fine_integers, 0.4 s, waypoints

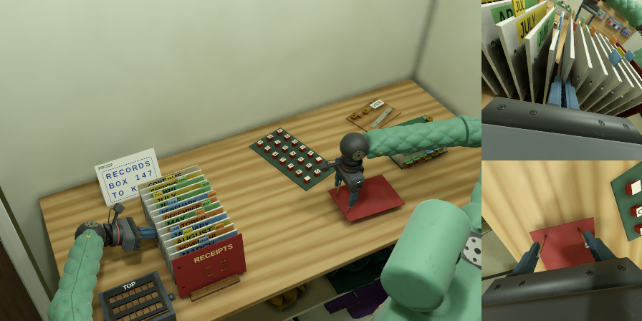R 526 -372 90, 0 1 -100, 92 -38 0, 83. L 809 179 102, -35 -87 -34, -93 29 21, 5. Base. Camera -101 680 1388, 52 -49 -70, -68 -73 -1
52636,-37166,9002,-26088,-17454,-94,8330,80913,17900,10220,12790,-14937,6427,459,0,0,0

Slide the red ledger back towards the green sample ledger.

51336,-44966,8837,-26271,-17247,15,7367,80920,17867,10223,12779,-14918,6454,0,7,8,2
